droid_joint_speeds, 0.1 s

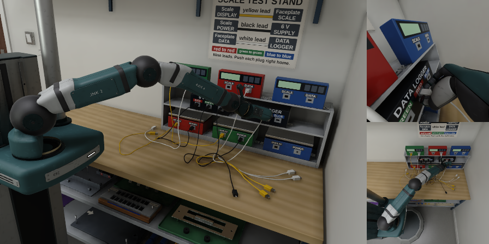R joints -50 64 52 -1 72, 587 690 188, -3 86 -51, 100 1 -5, 10, tips 15 30 124, 16 64 125, 7 45 64. Torso joints 638. Base. Camera 727 -457 584, -38 85 -37, 90 43 5

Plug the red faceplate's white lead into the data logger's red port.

[0.03, -0.18, 0.33, -0.15, 0.04, 0.82, 0.000, 0.000, 0.000, 0.001, 0.011, 0.001, -0.010, 0.010, 0.017, 0.000, 0.000, 0.000, 0.00]
